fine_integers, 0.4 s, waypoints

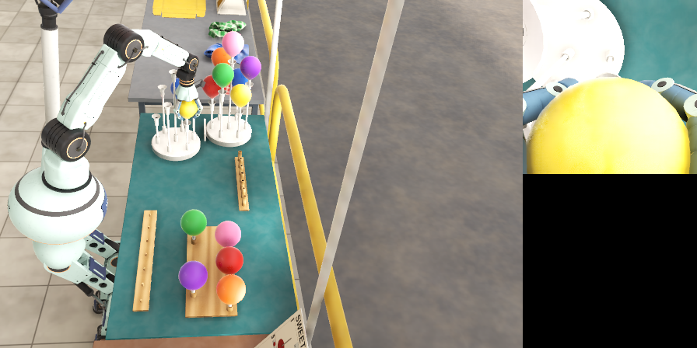R 428 319 219, 0 1 -100, 6 -100 -1, 51, tips 0 -37 146, 28 15 145, -28 15 145. Base. Camera 161 -1459 1435, 25 72 -65, 96 -26 8
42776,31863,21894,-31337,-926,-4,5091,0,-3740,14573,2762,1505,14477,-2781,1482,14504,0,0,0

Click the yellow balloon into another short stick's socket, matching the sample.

42803,31881,23282,-31356,-935,13,3548,0,-3076,14456,2089,1216,14304,-2078,1185,14274,8,21,0
